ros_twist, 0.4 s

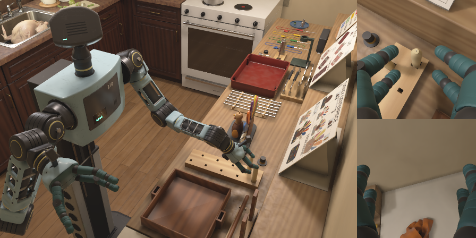R 436 -451 550, 95 -19 -24, -23 -97 -13, 112, tips 19 -66 131, 19 66 131, -19 66 131, -19 -66 131. L 631 233 139, 61 37 -71, 52 -86 0, 44, tips 19 30 131, 19 -30 131, -19 -30 131, -19 30 131. Base. Camera 832 -795 1168, -36 70 -62, 89 45 -1

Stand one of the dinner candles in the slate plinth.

right_twist: {linear: {x: 0.000, y: 0.000, z: 0.000}, angular: {x: 0.00, y: 0.00, z: 0.00}}
right_gripper: {position: 0.112}
right_thumb: {thumb_x: 0.000, thumb_y: 0.000, thumb_z: 0.000}
right_index: {index_x: 0.000, index_y: 0.000, index_z: 0.000}
right_middle: {middle_x: 0.000, middle_y: 0.000, middle_z: 0.000}
right_ring: {ring_x: 0.000, ring_y: 0.000, ring_z: 0.000}
left_twist: {linear: {x: 0.040, y: 0.026, z: -0.045}, angular: {x: 0.00, y: 0.00, z: 0.00}}
left_gripper: {position: 0.044}
left_thumb: {thumb_x: 0.000, thumb_y: 0.000, thumb_z: 0.000}
left_index: {index_x: 0.000, index_y: 0.000, index_z: 0.000}
left_middle: {middle_x: 0.000, middle_y: 0.000, middle_z: 0.000}
left_ring: {ring_x: 0.000, ring_y: 0.000, ring_z: 0.000}
cmd_vel: {linear: {x: 0.000, y: 0.000}, angular: {z: 0.000}}
